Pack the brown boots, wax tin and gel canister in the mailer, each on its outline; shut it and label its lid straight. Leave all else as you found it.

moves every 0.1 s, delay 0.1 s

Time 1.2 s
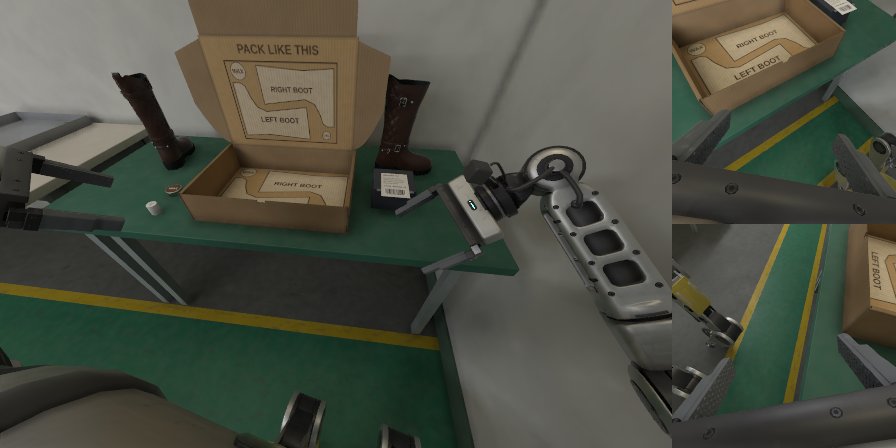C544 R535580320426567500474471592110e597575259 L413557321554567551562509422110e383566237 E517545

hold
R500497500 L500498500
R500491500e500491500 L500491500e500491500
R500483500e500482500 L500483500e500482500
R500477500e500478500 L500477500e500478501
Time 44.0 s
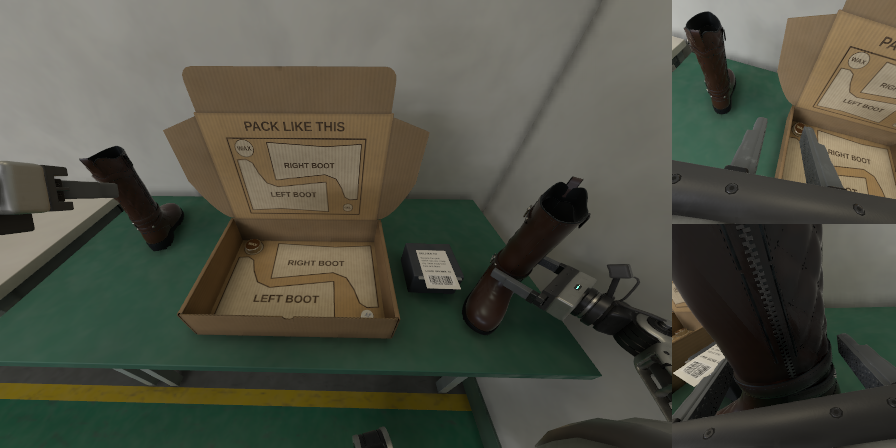C542 R601605335446512584584501554110e600588224 L413546319497556583600500504037e375555229 E488542

R500500500
R500500500500500500460
R500500500500500500460
R500500500500500500460
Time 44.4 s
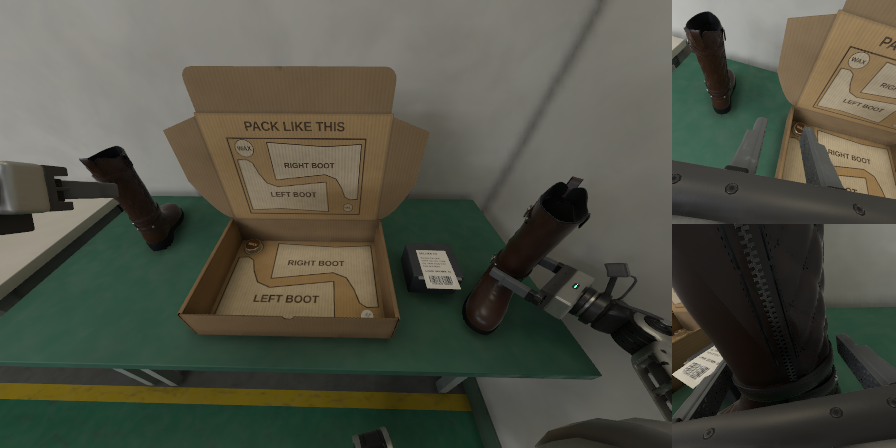C542 R600605335447512584584501554088e600588224 L413546319497556583600500504037e375556229 E488542

R500500500500500500490
R500500500500500500490
R500500500500500500490
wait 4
R500489500500500499500
R499476499500499499500
R494462495499496497500
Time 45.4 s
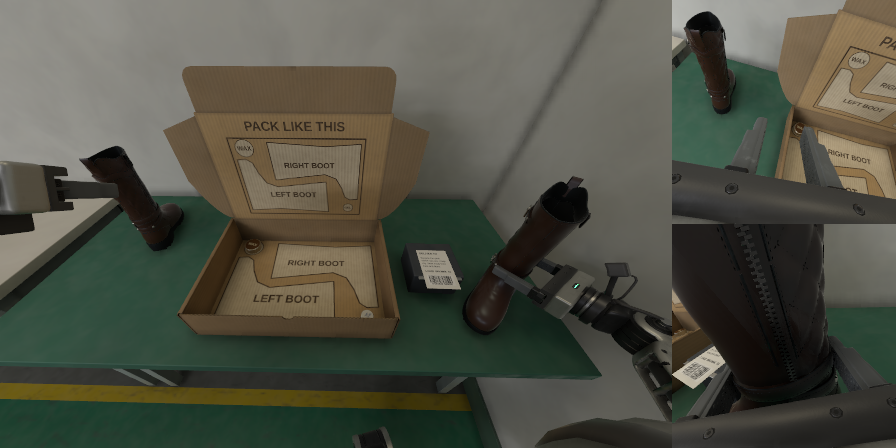C542 R600602335447513584584500554088e602586222 L413546319497556583600500504037e375555229 E488542

R487456490498494495500
R476457484497491496500
R467462481496489497500
R459468482496488499500
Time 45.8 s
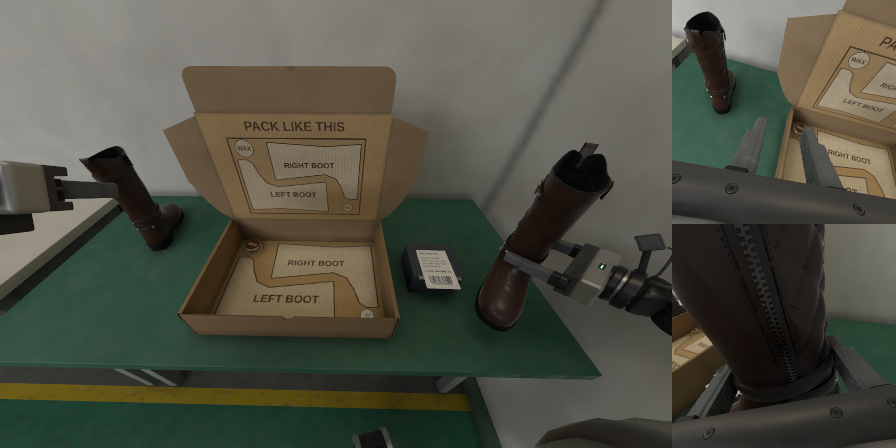C542 R593584329439519577578497563088e609575217 L413546319497556583600500504037e375555229 E488542

R453472484496486501500e512481498
R448476488496484503500e513485508
R444478493497483505500e514491520
R442481499498482508500e514496531
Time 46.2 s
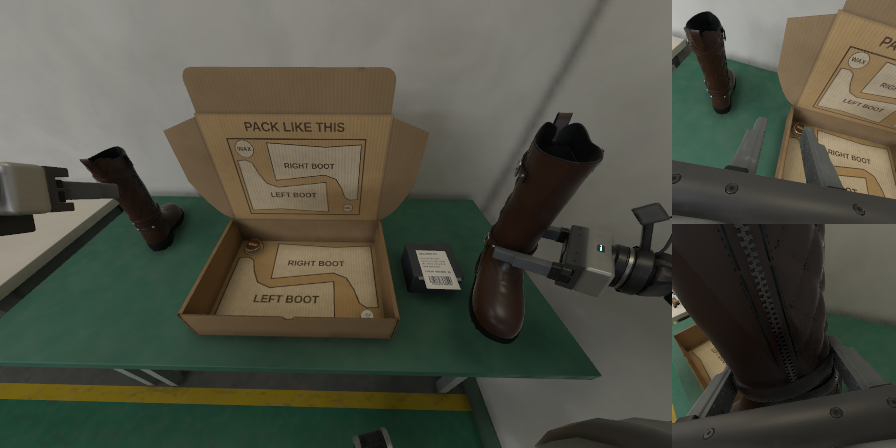C542 R571573323423522560562503578088e615569220 L413547319497556583600500504037e375556229 E488542

R442483504498481509500
R443487508496481508500
R447491511495482506500
R459495511495484502500
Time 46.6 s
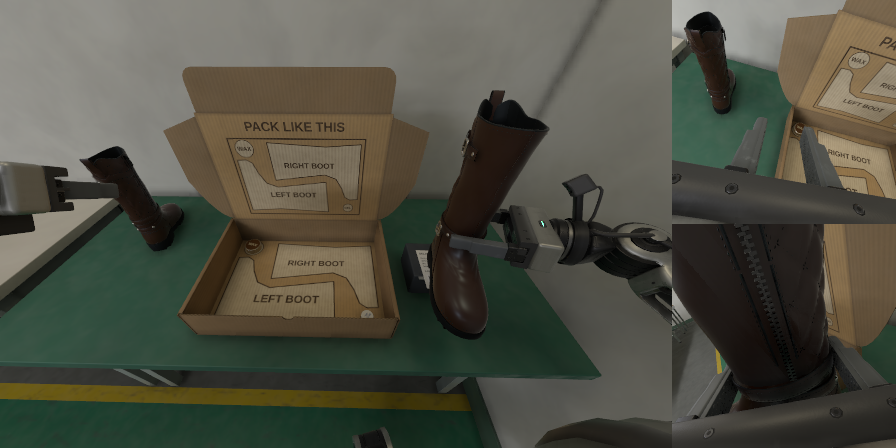C542 R546566325407515535537513592088e621566242 L413546319497556583600500504037e375556229 E488542

R471498510497487498500e508475548
R477500508498489496500e505475541
R480501508498490495500e500480538
R483501508499491495500e495490534
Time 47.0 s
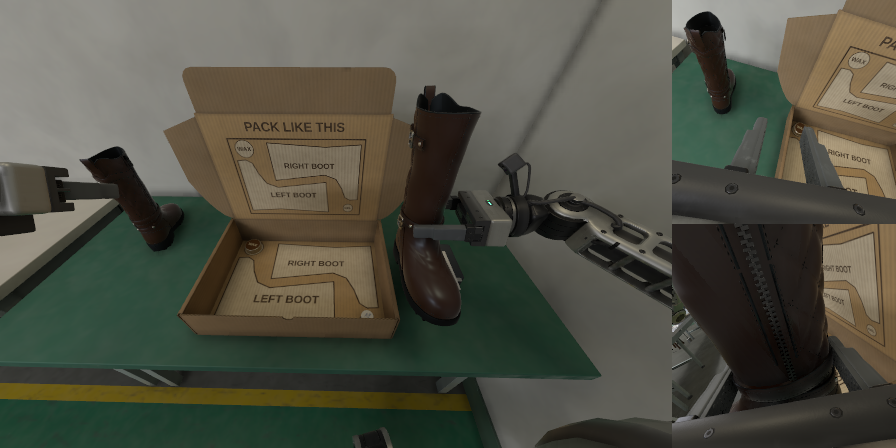C542 R533566328403518517520517597088e623558257 L413547319497556583600500504037e375556229 E488542

R485502508499491494500e490502530
R483503509500490492500
R480505510501488488500
R478506511502487485500
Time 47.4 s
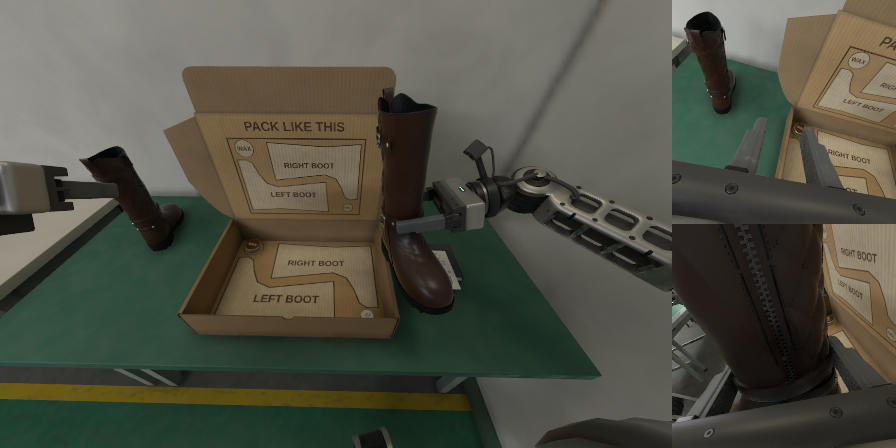C542 R524567332405530499504516599088e616560275 L413546319497556583600500504037e375556229 E488542

R477508513505488480500
R477510514508489476500
R480510515510491474500
R484510515512494473500
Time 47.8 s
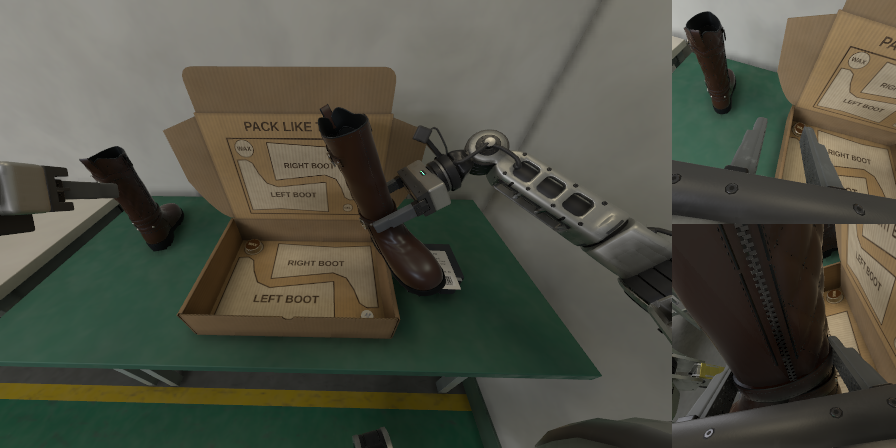C542 R515572338421560487490509599088e601559294 L413546319497556583600500504037e375556229 E488542

R487510514513496473500
R489510513513498474500
R491510513514501474500
R492510513515503474500
